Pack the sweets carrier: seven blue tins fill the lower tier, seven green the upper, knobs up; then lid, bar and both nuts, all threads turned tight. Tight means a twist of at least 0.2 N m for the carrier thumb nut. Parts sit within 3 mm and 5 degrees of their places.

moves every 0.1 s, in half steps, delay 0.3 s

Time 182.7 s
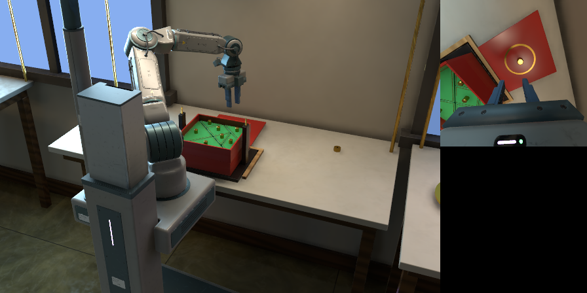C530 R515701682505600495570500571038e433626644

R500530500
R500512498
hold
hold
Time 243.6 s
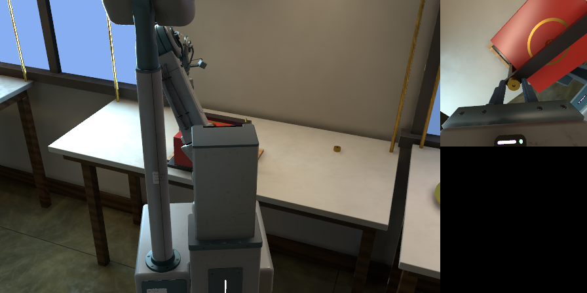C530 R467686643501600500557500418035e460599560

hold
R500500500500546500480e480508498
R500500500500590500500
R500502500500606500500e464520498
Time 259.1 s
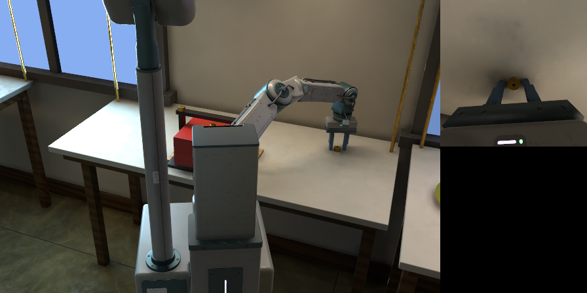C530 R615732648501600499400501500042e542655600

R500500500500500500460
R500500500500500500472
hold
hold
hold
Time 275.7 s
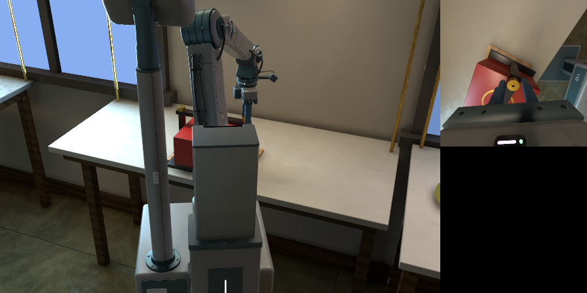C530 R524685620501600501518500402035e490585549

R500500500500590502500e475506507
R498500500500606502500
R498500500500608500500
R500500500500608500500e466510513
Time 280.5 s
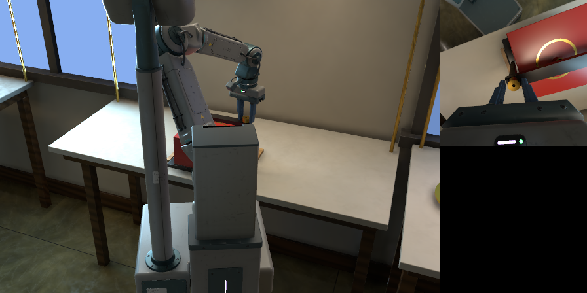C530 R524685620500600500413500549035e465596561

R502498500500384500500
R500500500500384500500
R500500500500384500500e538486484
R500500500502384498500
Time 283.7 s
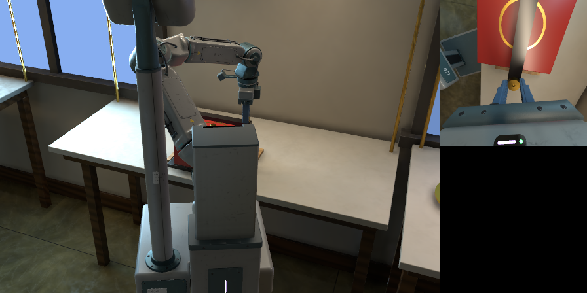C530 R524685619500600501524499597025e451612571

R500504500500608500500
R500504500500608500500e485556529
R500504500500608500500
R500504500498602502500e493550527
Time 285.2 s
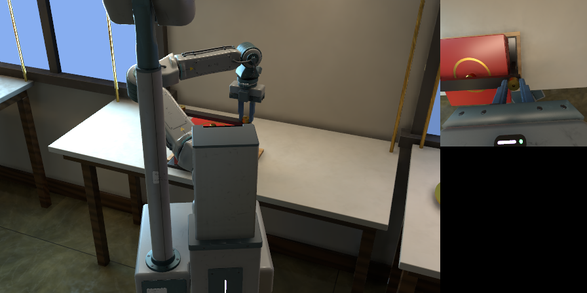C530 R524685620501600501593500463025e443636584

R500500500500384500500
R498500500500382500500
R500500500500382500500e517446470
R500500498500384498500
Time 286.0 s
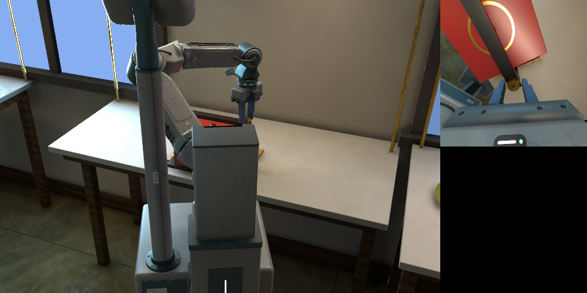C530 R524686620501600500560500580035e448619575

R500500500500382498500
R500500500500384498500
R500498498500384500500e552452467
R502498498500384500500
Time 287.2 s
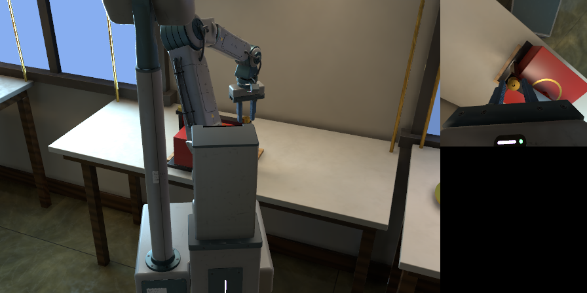C530 R524686620501600501409501458035e478589554

R500500500500384500500
R500500500502400500500
R500500500502446500500
R500500500500484500500
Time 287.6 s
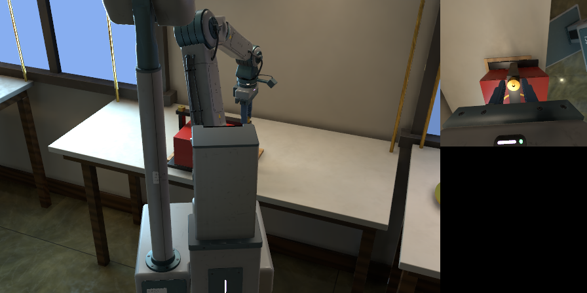C530 R524686620500600500474500403035e486586551

hold
hold
R500500500500546500479e483504506
R500500500500592500500
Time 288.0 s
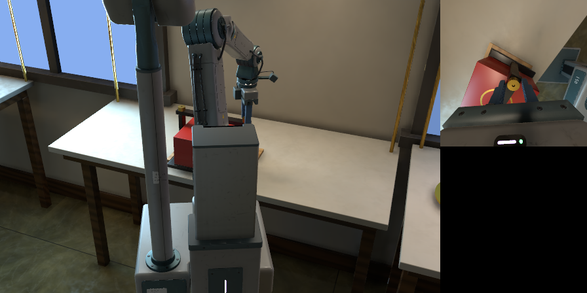C530 R524686620500600501520501402035e490585549

R498500500500608500500
R498500500500608500500e468510513
R498500502500608500500
R500500502500608500500e460514518
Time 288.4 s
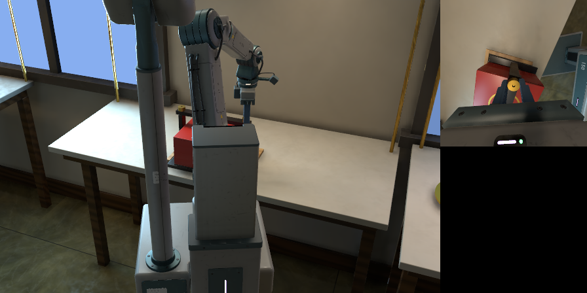C530 R524686619500600501487501401025e487586550

R500500502500608502500
R500502500500608500500e455520521
R500502500500608500500
R500502500500608500500e449530527
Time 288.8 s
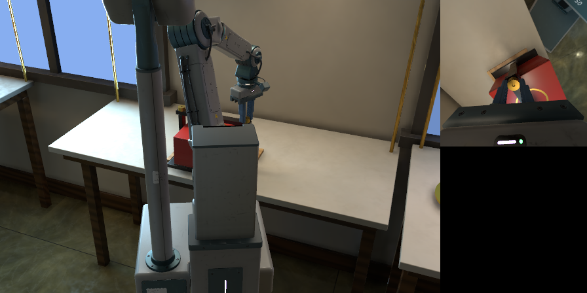C530 R524686619501600501419501442025e480588553

R500502502500608500500
R500502502500608500500e446540531
R500502502500608500500
R500502502500608500500e450546535
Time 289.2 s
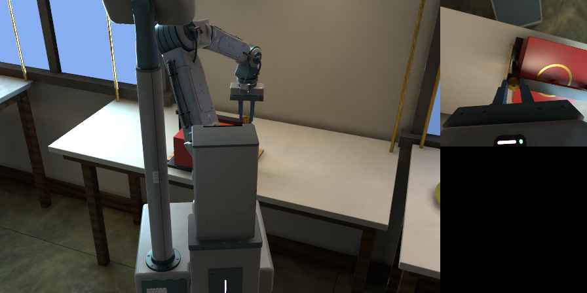C530 R524686619501600501402501519025e470593558

R500502502500608502500
R500502500500608500500e456552536
R500502500500606500500
R500502500500608500500e464554534
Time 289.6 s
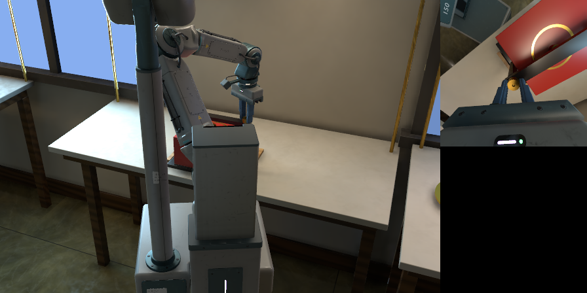C530 R524685619501600500446500584025e459602564

R500502500500608502500
R500502502500608500500e474556533
R500502500500608500500
R500502500498608500500e481556532
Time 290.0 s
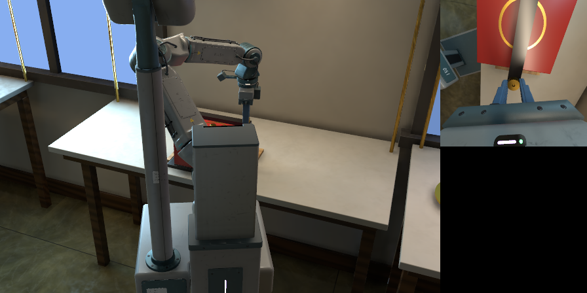C530 R524685619501600501524499597025e450613571

R500502500500608502500
R500502500500604502500e487552529
R500504500500578500500
R500500500500484500500
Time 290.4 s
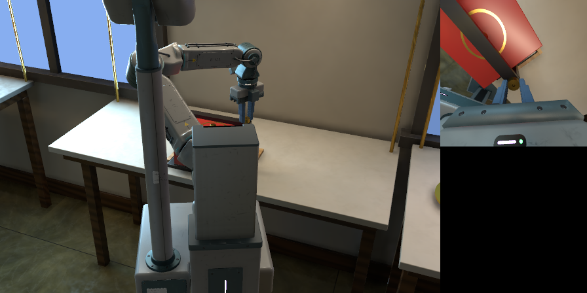C530 R524685619501600501587499549025e445624578

hold
hold
hold
hold
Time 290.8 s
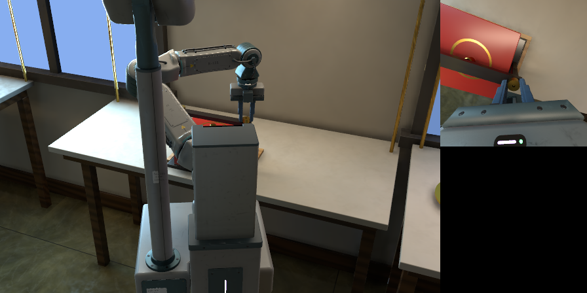C530 R524685620501600501599499512026e444630581

R500500500500514500500
R500500500500526500500
R500500498500522500500
hold
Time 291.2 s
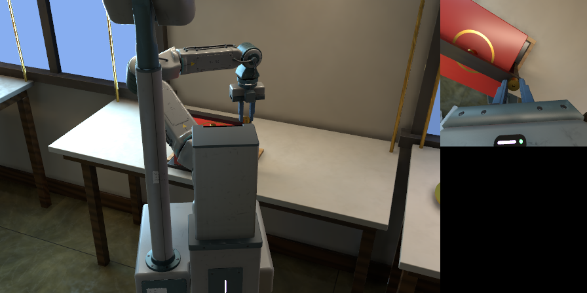C530 R524685620500600501598500519025e444628580

hold
R500500500500512500500
R500500500500522502500
R500500500500516502500
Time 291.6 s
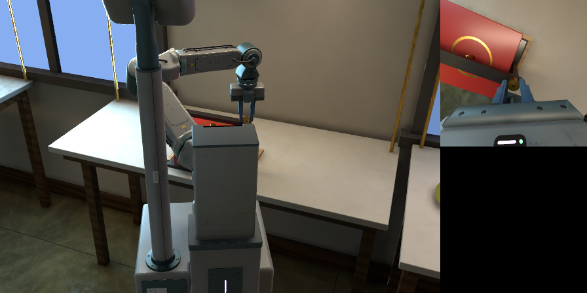C530 R524685620500600502600499507025e444629581

R500500498498506500500
hold
R500500498500502500500
hold
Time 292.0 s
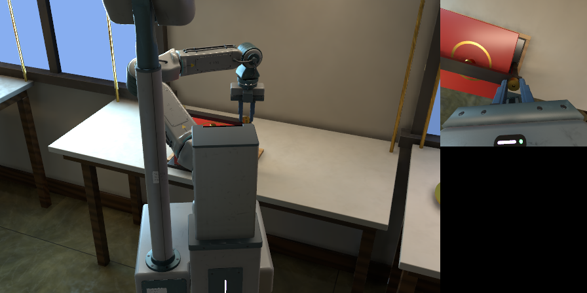C530 R524685620500600502600500497025e444630581

R500500498500512500500e497512506
R500500498498520500500
R500500500498516500500
R500500500500506500500
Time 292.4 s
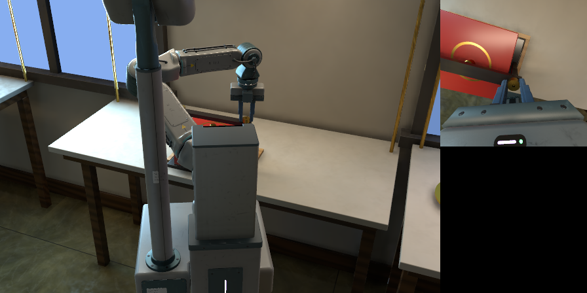C530 R524685620500600502600500496025e444630581

hold
hold
R500500500500512500500
R500500500500520500500
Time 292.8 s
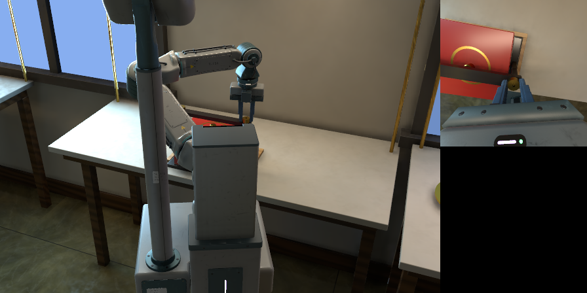C530 R524685620500600501599500486025e443633583

R500500500500516500500
hold
hold
R500500500500510502500
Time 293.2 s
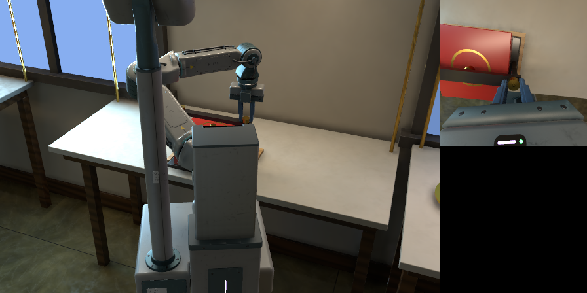C530 R524685620501600501598500479025e443633583

R500500500500520502500
R500500500500516500500
hold
hold
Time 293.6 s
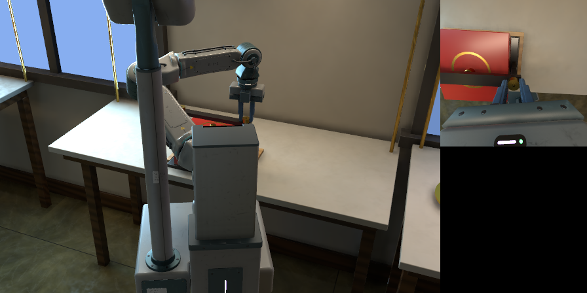C530 R524685619500600501596500474025e443634583

R500500500500512500500
R500500500500522500500
R500500500500518500500
Re500508504
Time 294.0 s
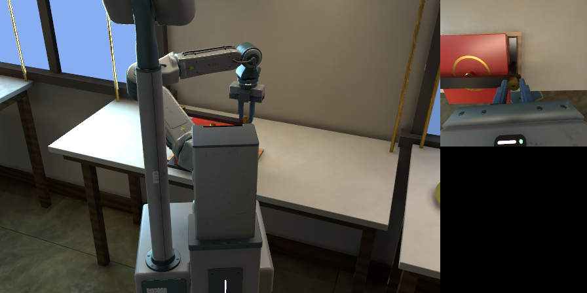C530 R524685620500600501595500467025e443635584

hold
hold
R498500500500512502500
R498500500500522502500
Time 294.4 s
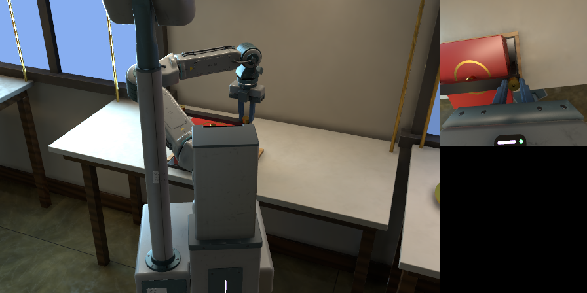C530 R524685620501600501591500458025e443636584

R500500500500516500500
hold
hold
R500500500500512500500
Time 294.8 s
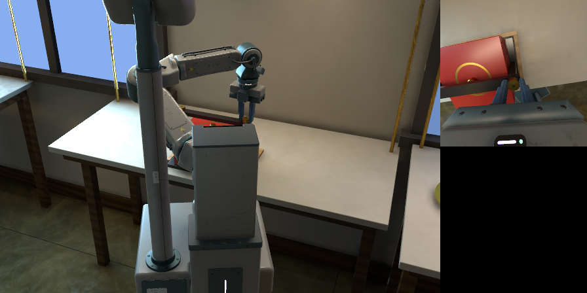C530 R524685620500600501587500451025e443637585

R500500500500522500500
R500500500500518502500
hold
hold
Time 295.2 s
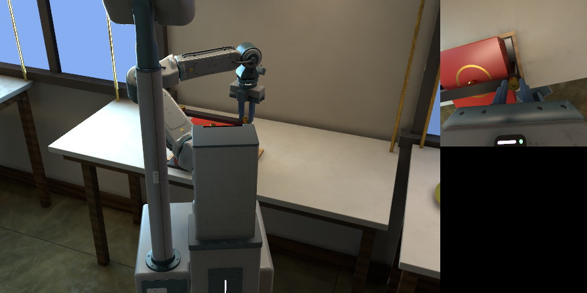C530 R524685620501600501585500447025e443638585

R500500500500456500510e499486492
R500500500502410498500
R500500500502394500500e505454476
R500500500500394500500
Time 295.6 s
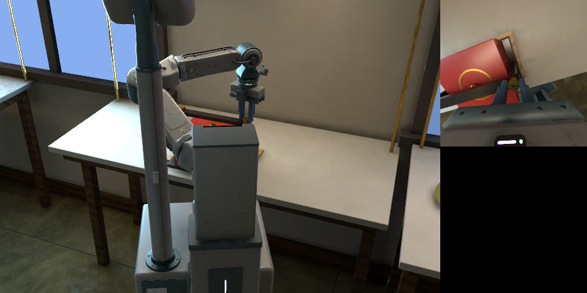C530 R524685620500600501580501440025e443638585

R500500502500394498500e509454475
R498498500502394498500
R500498498502394498500e515452471
R502498498500394500500
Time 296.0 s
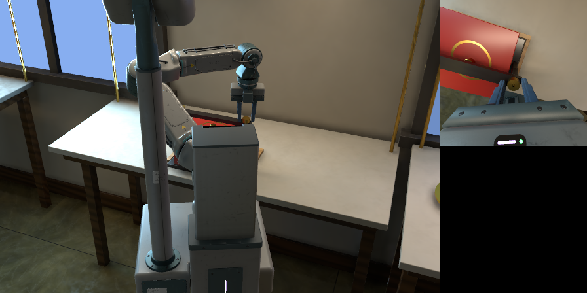C530 R524685620500600501600500509035e444629581

R500500500500394500500
R500500502502400498500e523454472
R500500500500438498500
hold
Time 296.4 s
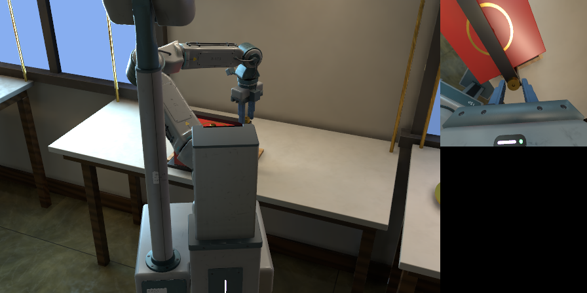C530 R524685619500600501563499577035e448619575

R500500500500498500500
hold
R500500500500508500479
R500500500500544500500
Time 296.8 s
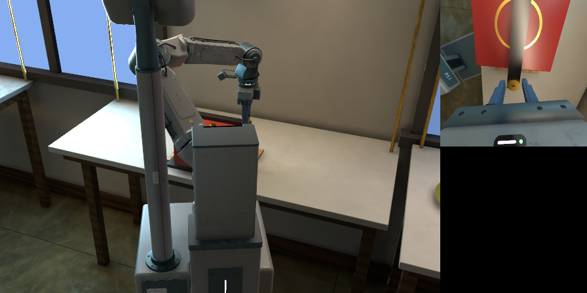C530 R524685620500600501521499598035e451612571

R500500500500584502500
R500500500500604502500e477552532
R500500500500474500500
hold
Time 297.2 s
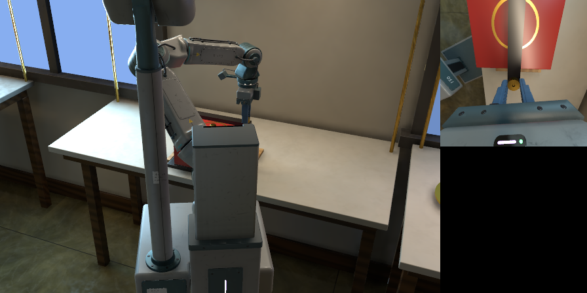C530 R524685620501600501534499594025e450614572

hold
hold
hold
R500500500500514500500
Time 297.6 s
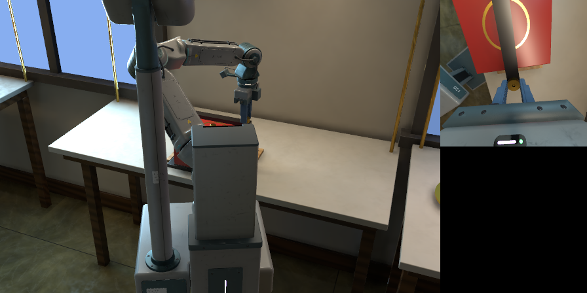C530 R524685620500600501541499591026e449615573

R500500500500526500500
R500500500500522500500
hold
hold
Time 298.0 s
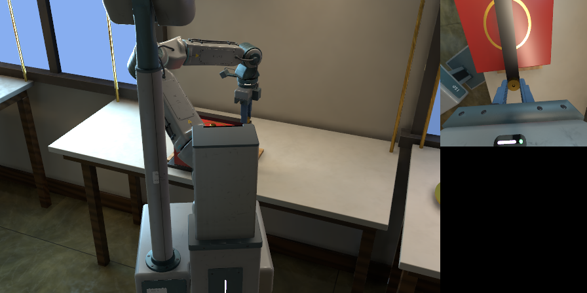C530 R524685620500600501544499590025e449615573

R500500500500512500500
R500500500500522500500
R500500500500516500500
hold
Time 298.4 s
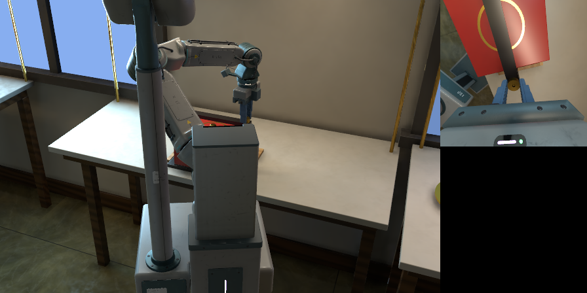C530 R524685620500600501552499585025e448616573

hold
R500500498500512500500
R500500498500522500500e493516507
R500500500500516500500
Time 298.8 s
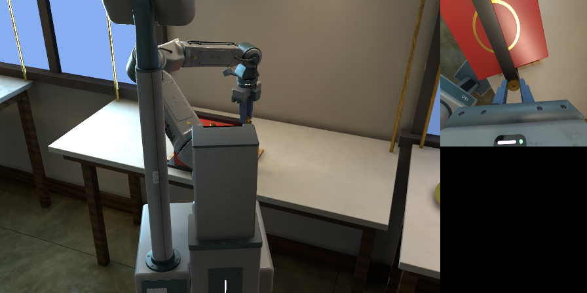C530 R524685620500600501560499580025e448618574

hold
hold
R500500500500512500500
R500500500500520500500
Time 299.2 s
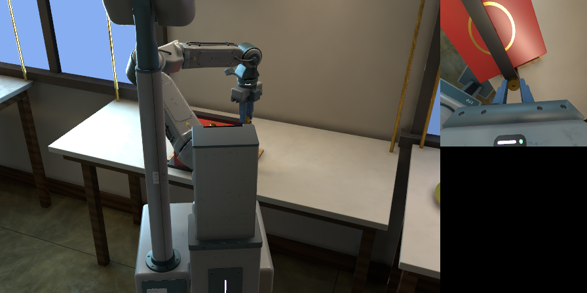C530 R524685620501600501568499573025e447620575

R500500500500516500500
hold
hold
R500500498500502500510
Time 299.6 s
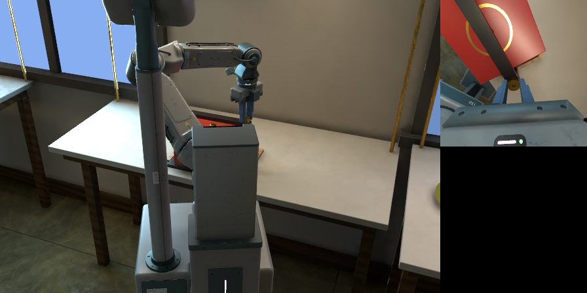C530 R524685620501600501573499568025e447620576

hold
hold
hold
hold
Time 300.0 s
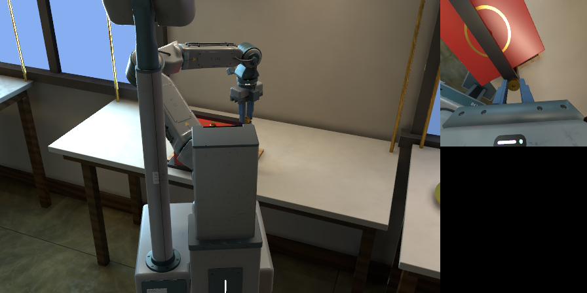C530 R524685620501600501575499567029e446621576

hold
R500476500500500500525
R498448498500498500500
R496420485e501474476
R493406469e498470466
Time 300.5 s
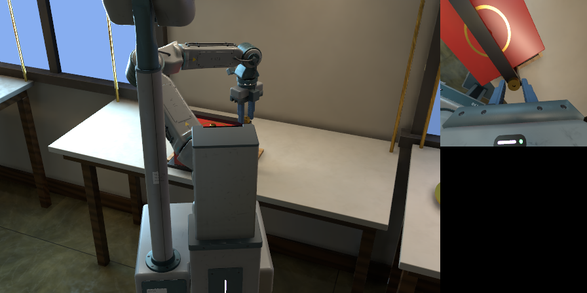C530 R524685619501600501575499566035e446621576

R489412451e491466455
R488428440e487472452
R490452457
R496472479
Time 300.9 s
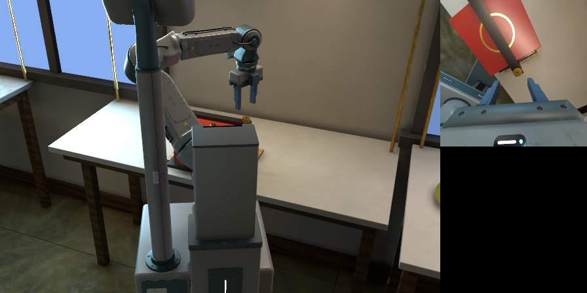C530 R522667615501600501575498567060e446615570

R501488494
hold
hold
hold
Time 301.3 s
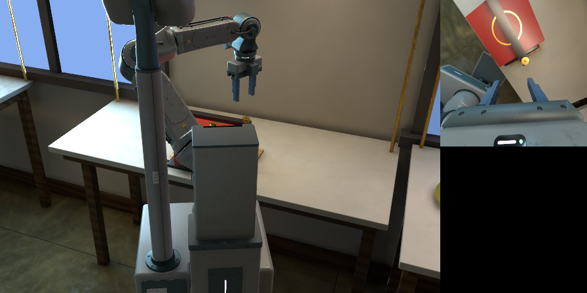C530 R521658607501600501575499567060e444611563

hold
hold
hold
hold
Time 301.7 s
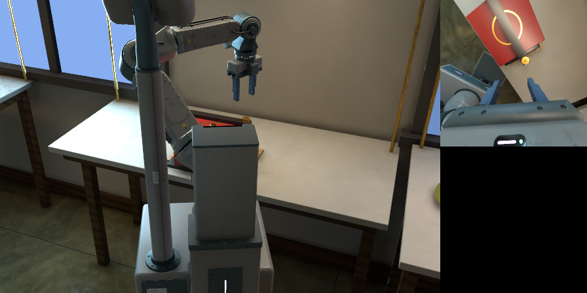C530 R521658607501600501575499567060e445611563

hold
hold
hold
hold
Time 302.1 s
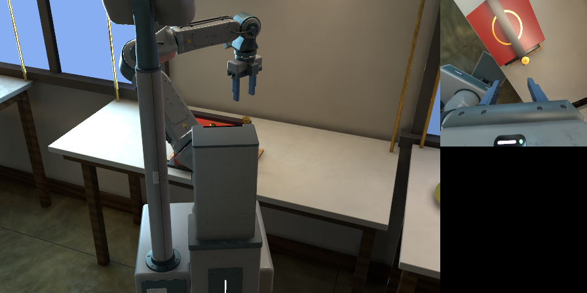C530 R521658607501600501575499567060e445611563

done
